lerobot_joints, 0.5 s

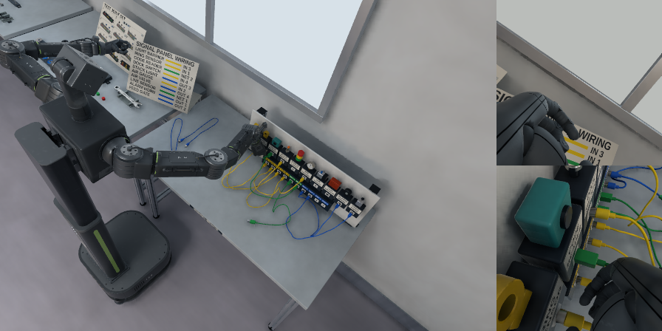R joints 75 40 -87 56 67 -60 134, 695 -343 155, 52 44 -74, -7 -83 -55, 15, tips 14 20 90, 14 58 91, 5 37 65, -8 34 55, -18 33 50. L joints 53 103 -66 113 22 6 150, 508 404 388, 55 -79 -26, -82 -57 0, 15, tips 14 -21 90, 14 -59 92, 5 -37 62, -9 -34 55, -18 -33 50. Torso joints 800. Base. Camera -231 -891 1390, 51 33 -79, 66 -74 13
{"right_j1.pos": 75.1, "right_j2.pos": 40.3, "right_j3.pos": -86.7, "right_j4.pos": 56.0, "right_j5.pos": 67.4, "right_j6.pos": -60.3, "right_j7.pos": 133.5, "right_grip.pos": 18, "right_thumb_x.pos": 14.0, "right_thumb_y.pos": 20.3, "right_thumb_z.pos": 90.3, "right_index_x.pos": 14.1, "right_index_y.pos": 58.2, "right_index_z.pos": 91.4, "right_middle_x.pos": 5.0, "right_middle_y.pos": 36.9, "right_middle_z.pos": 65.4, "right_ring_x.pos": -8.4, "right_ring_y.pos": 33.8, "right_ring_z.pos": 55.4, "right_little_x.pos": -18.1, "right_little_y.pos": 32.8, "right_little_z.pos": 50.2, "left_j1.pos": 53.3, "left_j2.pos": 102.9, "left_j3.pos": -66.2, "left_j4.pos": 112.7, "left_j5.pos": 21.7, "left_j6.pos": 6.3, "left_j7.pos": 150.2, "left_grip.pos": 18, "left_thumb_x.pos": 14.4, "left_thumb_y.pos": -20.7, "left_thumb_z.pos": 90.2, "left_index_x.pos": 14.0, "left_index_y.pos": -58.6, "left_index_z.pos": 91.8, "left_middle_x.pos": 5.4, "left_middle_y.pos": -37.0, "left_middle_z.pos": 62.1, "left_ring_x.pos": -8.7, "left_ring_y.pos": -33.6, "left_ring_z.pos": 55.2, "left_little_x.pos": -17.9, "left_little_y.pos": -33.0, "left_little_z.pos": 49.9, "t1.pos": 800.2, "forward.pos": 0.0, "left.pos": 0.0, "turn_left.pos": 0.0}

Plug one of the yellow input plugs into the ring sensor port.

{"right_j1.pos": 76.8, "right_j2.pos": 52.6, "right_j3.pos": -88.9, "right_j4.pos": 76.6, "right_j5.pos": 65.3, "right_j6.pos": -63.5, "right_j7.pos": 142.1, "right_grip.pos": 18, "right_thumb_x.pos": 14.0, "right_thumb_y.pos": 20.3, "right_thumb_z.pos": 90.2, "right_index_x.pos": 13.6, "right_index_y.pos": 58.4, "right_index_z.pos": 91.3, "right_middle_x.pos": 5.0, "right_middle_y.pos": 36.9, "right_middle_z.pos": 62.4, "right_ring_x.pos": -8.5, "right_ring_y.pos": 33.7, "right_ring_z.pos": 55.5, "right_little_x.pos": -18.1, "right_little_y.pos": 32.8, "right_little_z.pos": 50.5, "left_j1.pos": 53.4, "left_j2.pos": 102.7, "left_j3.pos": -66.4, "left_j4.pos": 112.5, "left_j5.pos": 21.7, "left_j6.pos": 6.3, "left_j7.pos": 150.1, "left_grip.pos": 18, "left_thumb_x.pos": 14.3, "left_thumb_y.pos": -20.1, "left_thumb_z.pos": 90.7, "left_index_x.pos": 13.9, "left_index_y.pos": -58.5, "left_index_z.pos": 91.4, "left_middle_x.pos": 5.4, "left_middle_y.pos": -37.0, "left_middle_z.pos": 62.0, "left_ring_x.pos": -8.8, "left_ring_y.pos": -33.6, "left_ring_z.pos": 55.0, "left_little_x.pos": -17.3, "left_little_y.pos": -33.4, "left_little_z.pos": 49.4, "t1.pos": 800.8, "forward.pos": 0.1, "left.pos": 0.2, "turn_left.pos": 0.0}
